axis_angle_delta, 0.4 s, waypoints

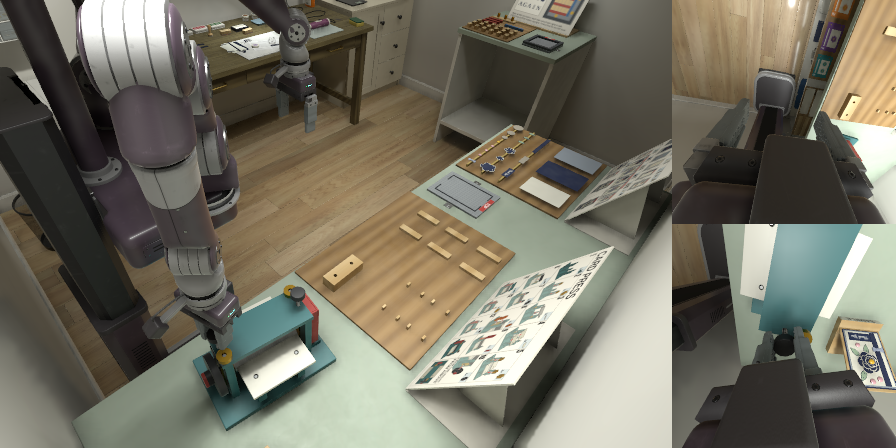R -54 -364 1025, 0 2 -100, 29 -96 -2, 29. L 412 -41 1148, 0 0 -100, 0 -100 0, 94. Base. Camera -198 -769 1679, 53 49 -69, 71 -70 5

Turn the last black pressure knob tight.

right position: 0.0 -0.4 0.0; rotation: -0.02 0.02 -1.00 35.2; gripper: 0.0
left position: 0.0 -0.1 0.0
base: 0.0 0.0 0.0
